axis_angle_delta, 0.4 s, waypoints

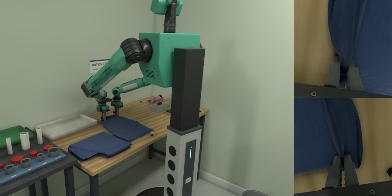R 650 33 22, -1 3 -100, 98 22 -1, 6. L 619 170 15, -8 -4 -100, -96 -25 9, 11. Base. Camera -973 930 702, 77 -58 -27, -60 -80 3

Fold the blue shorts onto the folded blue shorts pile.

right position: 0.0 0.0 -0.1; rotation: -0.35 -0.72 -0.60 0.2; gripper: 0.5
left position: -0.5 0.0 -0.4; rotation: -0.08 1.00 -0.01 0.6; gripper: 0.5
